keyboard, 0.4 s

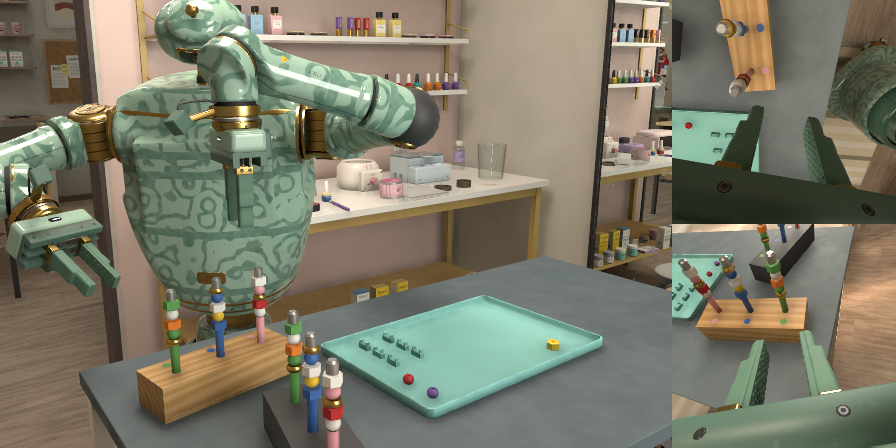R -316 266 809, 73 50 -46, -53 -1 -85, 30. L -136 194 878, 0 100 -1, -43 1 90, 38. Base. Camera 410, 0 23 97, 100 1 0

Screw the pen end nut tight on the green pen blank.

R> w1 L> d14 r4 w30 z3
